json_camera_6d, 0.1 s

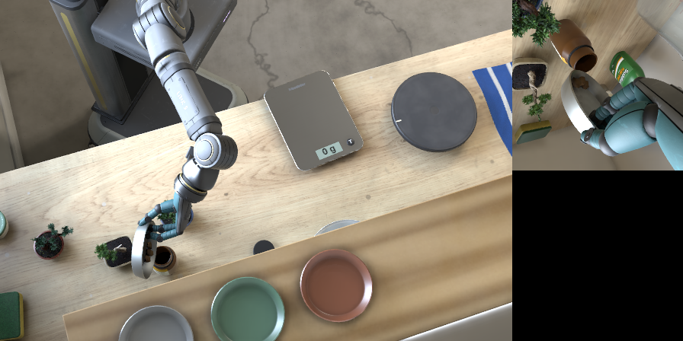R -216 108 1308, -94 28 18, 32 90 30, 0, tips 13 33 104, 17 43 105, 4 44 105. Camera 2375, 3 -32 -95
{"arm": {"position": [-0.216, 0.108, 1.308], "rotation": [0.077, -0.344, 0.936, 0.321, 0.897, 0.303], "gripper": 0.000, "thumb": [0.013, 0.033, 0.104], "index": [0.017, 0.043, 0.105], "middle": [0.004, 0.044, 0.105]}}

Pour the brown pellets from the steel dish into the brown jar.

{"arm": {"position": [-0.215, 0.108, 1.308], "rotation": [0.061, -0.345, 0.937, 0.309, 0.899, 0.311], "gripper": 0.000, "thumb": [0.016, 0.056, 0.092], "index": [0.016, 0.026, 0.096], "middle": [0.004, 0.033, 0.099]}}
